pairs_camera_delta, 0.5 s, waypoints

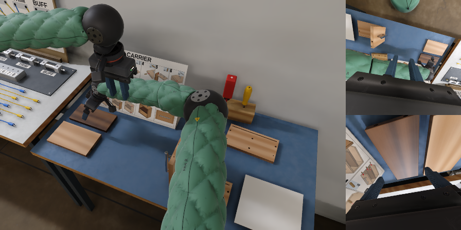R -371 -30 1147, -46 42 78, -39 70 -60, 110. L -151 -62 705, 0 64 77, -93 -29 24, 30. Base. Camera 931, 0 -65 -76

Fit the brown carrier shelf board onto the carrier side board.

R: position x=-8 y=+37 z=+46 rotation rx=+0.2 ry=-0.3 rz=-0.2 | L: position x=+2 y=+1 z=-1 | base forward=+0 left=+0 turn_left=+0.0
